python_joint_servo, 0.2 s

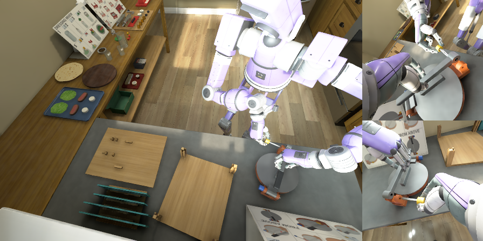R joints 55 4 -71 120 11 -88 95, 300 202 826, -27 59 -76, 95 6 -29, 7, tips 15 31 124, 15 62 125, 7 45 63, -10 43 56. L joints 100 89 -88 113 119 -54 -80, 387 310 857, 13 1 -99, -7 100 0, 11, tips 15 -33 124, 21 -60 125, 4 -59 125, -13 -58 121. Torso joints 384. Base. Camera 855 158 1654, -39 -39 -83, -63 77 -7
right.servo_j([0.965, 0.074, -1.243, 2.102, 0.196, -1.527, 1.662])
right.gripper.move(0.007)
right.move_thumb(0.015, 0.031, 0.124)
right.move_index(0.015, 0.062, 0.125)
right.move_middle(0.007, 0.045, 0.063)
right.move_ring(-0.010, 0.043, 0.056)
left.servo_j([1.741, 1.555, -1.531, 1.974, 2.073, -0.939, -1.403])
left.gripper.move(0.011)
left.move_thumb(0.015, -0.033, 0.124)
left.move_index(0.021, -0.060, 0.125)
left.move_middle(0.004, -0.059, 0.125)
left.move_ring(-0.013, -0.058, 0.121)
torso.move(0.384)
base.move(0.000, 0.000, 0.000)

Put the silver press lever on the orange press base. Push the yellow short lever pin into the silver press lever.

right.servo_j([0.966, 0.077, -1.242, 2.100, 0.203, -1.520, 1.655])
right.gripper.move(0.000)
right.move_thumb(0.016, 0.044, 0.120)
right.move_index(0.018, 0.048, 0.120)
left.servo_j([1.731, 1.545, -1.536, 1.961, 2.074, -0.940, -1.404])
left.gripper.move(0.000)
left.move_thumb(0.013, -0.045, 0.120)
left.move_index(0.021, -0.054, 0.123)
left.move_middle(0.004, -0.053, 0.122)
left.move_ring(-0.013, -0.057, 0.121)
